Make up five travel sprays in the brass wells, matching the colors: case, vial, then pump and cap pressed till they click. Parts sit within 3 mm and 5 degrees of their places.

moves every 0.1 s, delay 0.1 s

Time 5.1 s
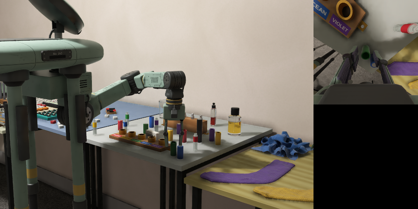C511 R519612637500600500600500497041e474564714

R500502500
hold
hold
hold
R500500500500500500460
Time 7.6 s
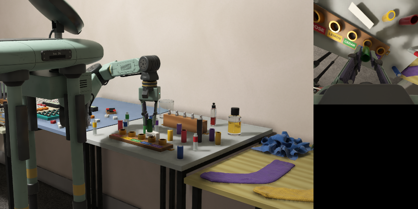C511 R493599673500600500597500476022e429558730

R480507527501504500500e463505500
R488511516e480511502
R496512507e492509502
R499509501e499504501
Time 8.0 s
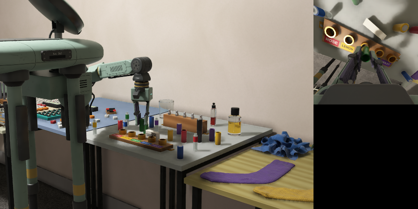C511 R486602683500600500596500472022e412561731

R500504500e501501500
hold
hold
hold
hold
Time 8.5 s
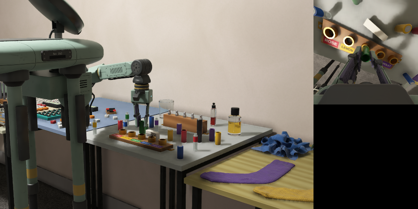C511 R486604683500600500596500472022e412562731

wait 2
R500504500499500501500
R500508500498500501500
R500510500499500500500
R500511499501500499500
